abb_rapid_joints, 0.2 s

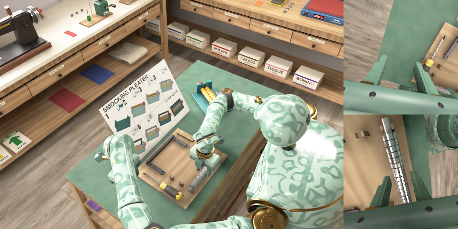R joints 90 12 -80 115 -142 127 -25, 370 5 53, -1 0 -100, -99 15 1, 38. L joints 124 45 -99 90 146 -119 85, 542 260 184, 0 0 -100, 0 -100 0, 52. Torso joints 248. Base. Camera 107 659 1097, 37 -60 -71, -87 -49 -4
T_ROB_R: MoveAbsJ [89.5,12.0,-79.8,115.3,-142.4,126.9,-25.2], vmax, fine, tool0;
T_ROB_R: g_MoveTo 38.0;
T_ROB_L: MoveAbsJ [123.8,44.7,-99.4,89.8,145.8,-118.7,84.9], vmax, fine, tool0;
T_ROB_L: g_MoveTo 52.1;
Set_torso [248.1];
Set_base [0.0,0.0,0.0];

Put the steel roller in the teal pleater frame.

T_ROB_R: MoveAbsJ [88.8,12.3,-81.1,115.3,-142.7,125.1,-24.4], vmax, fine, tool0;
